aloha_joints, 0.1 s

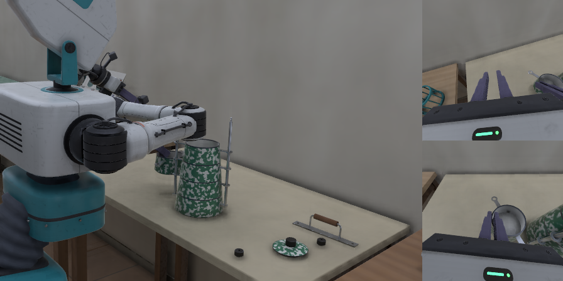R joints 91 -11 -92 91 -138 96 108, 502 142 127, 76 2 -65, -7 -99 -12, 7. L joints 39 48 3 126 -125 98 19, 528 326 257, 81 -14 -57, -18 -98 -1, 24. Torso joints 238. Base. Camera -464 -1113 588, 66 70 -25, 74 -67 6
[0.676, 0.834, 0.058, 2.199, -2.176, 1.703, 0.338, 0.19, 1.594, -0.194, -1.611, 1.593, -2.400, 1.680, 1.882, 0.06, 0.238, 0.000, 0.000, 0.000]

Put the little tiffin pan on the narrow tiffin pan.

[0.676, 0.834, 0.058, 2.200, -2.176, 1.703, 0.338, 0.19, 1.650, -0.147, -1.552, 1.636, -2.357, 1.622, 1.758, 0.00, 0.238, 0.000, 0.000, 0.000]
